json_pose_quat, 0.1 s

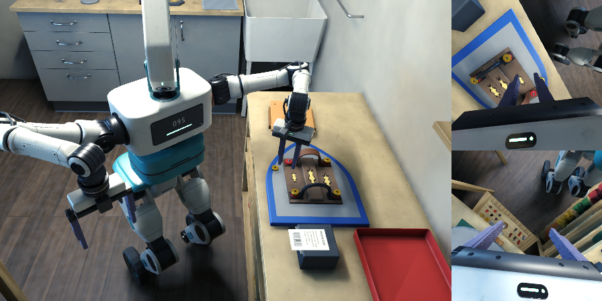R 360 -359 1005, 0 0 -100, 0 100 0, 128. L 401 287 924, 0 0 -100, -88 -47 0, 39. Base. Camera 1015 -493 1829, -58 47 -66, 61 79 2
{"right": {"position": [0.360, -0.359, 1.005], "rotation": [0.001, 0.000, 1.000, 0.000], "gripper": 0.128}, "left": {"position": [0.401, 0.287, 0.924], "rotation": [0.002, 0.858, -0.514, 0.001], "gripper": 0.039}, "base": [0.000, 0.000, 0.000]}

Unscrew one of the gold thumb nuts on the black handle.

{"right": {"position": [0.359, -0.359, 1.004], "rotation": [0.000, 0.000, 1.000, 0.000]}, "left": {"position": [0.419, 0.282, 0.924], "rotation": [0.000, 0.741, -0.672, 0.000]}}
